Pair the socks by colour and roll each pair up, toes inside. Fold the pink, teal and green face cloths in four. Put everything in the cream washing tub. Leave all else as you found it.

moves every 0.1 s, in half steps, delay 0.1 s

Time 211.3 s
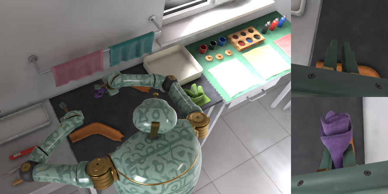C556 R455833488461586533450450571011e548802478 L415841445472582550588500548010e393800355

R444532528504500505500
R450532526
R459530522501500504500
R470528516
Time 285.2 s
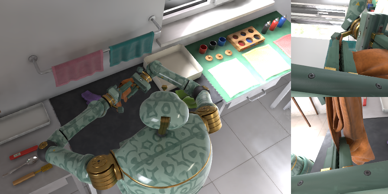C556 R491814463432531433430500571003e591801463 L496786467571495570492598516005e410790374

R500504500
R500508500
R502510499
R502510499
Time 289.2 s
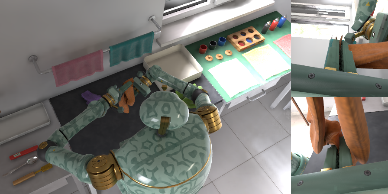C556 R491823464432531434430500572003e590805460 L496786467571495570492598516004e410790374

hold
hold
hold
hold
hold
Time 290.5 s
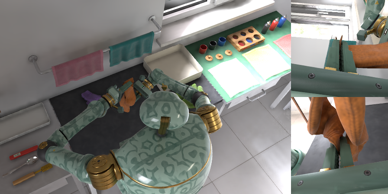C556 R495833465432531433430500571013e590808458 L496786467571495570492598516004e410790374

R517510511
R520506512500500500515
R524500517
R528496523500500500505
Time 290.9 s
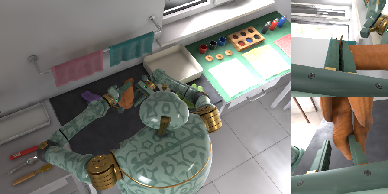C556 R499835467432531433430500571033e591808458 L496786467571495570492598516004e410790374

R531490531
R537486535500500500506
R538484537
R538484537500500500505
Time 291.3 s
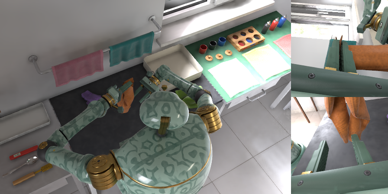C556 R506833474432531433430500571044e594805459 L496786467571495570492598516004e410790374

R535480536e505488509
R530474534500500500503e502492506
R516462526e499488509
R503444518500500500503
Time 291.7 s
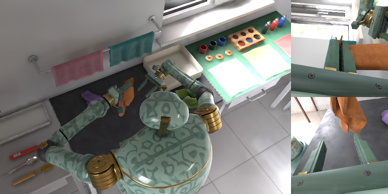C556 R513829482432530433430500571052e595802461 L496786467571495570492598516004e410790374

R492432512
R485424510500500500503
R483422511
R485424510
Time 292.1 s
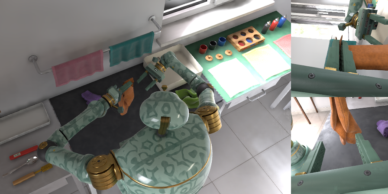C556 R511814485432531433430500571058e595798464 L496786467571495570492598516004e410790374

R488438507
R491456504
R494476502
hold
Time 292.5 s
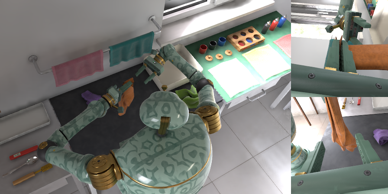C556 R508803486432531433430500571058e594792468 L496786467571495570492598516004e410790374

R500500500500500500500
hold
hold
hold
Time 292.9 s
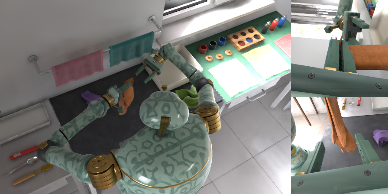C556 R508803486432531433430500571058e593792468 L496786467571495570492598516004e410790374

hold
hold
hold
hold
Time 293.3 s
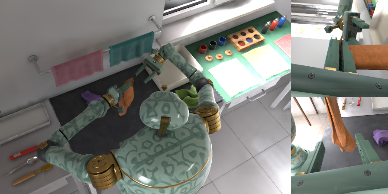C556 R508803486432531433430500571058e593792468 L496786467571495570492598516004e410790374

L499500498525498525500
L499500498552496551500
L502498499562496562500
L502498499562496562500
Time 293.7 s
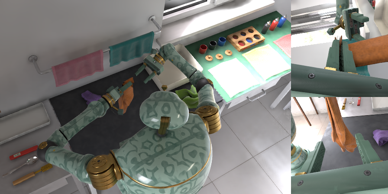C556 R508803486432531433430500571058e593792468 L496786467571495570469588537004e410790374

L502498499562496562500
L499498498565494563500
L499498498565494563500
L501500497565496563500
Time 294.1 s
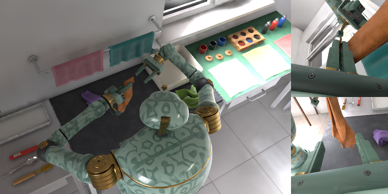C556 R508803486432531433430500571058e593792468 L496786467571495570437541566004e410789374

L502498499562496562500
L502498499561496560500
L499498498562496562500
L499500498563494564500
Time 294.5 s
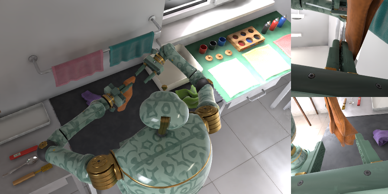C556 R508803486432531433430500571058e593792468 L496786467571495570431478569004e410789374

L499498498565494563500
L502498499564496561500e509516495
L504498499562496562500
L502498499562496562500
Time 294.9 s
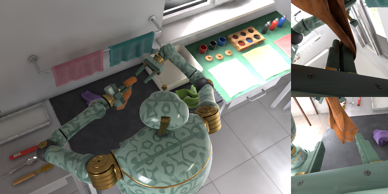C556 R508803486432531433430500571058e593792468 L496786467571495570452424543004e410789374

L499498498562494562500
L499500498564494561500
L501500497564496561500
L502498499562496562500
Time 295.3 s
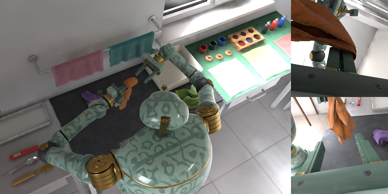C556 R508803486432531433430500571058e593792468 L496786467571494570492400500004e411791373

L502500499562494562500
L501500497562494562500
L499498498565496563500
L499498498562496562500
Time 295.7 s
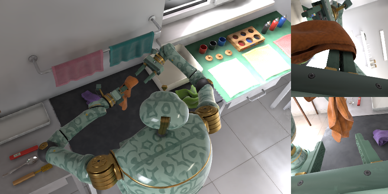C556 R508803486432531433430500571058e593792468 L496786467571495570536417457004e411791373

L502500499562496562500
L502500499558496557500
L501498497537496535500
L499498498514498514500
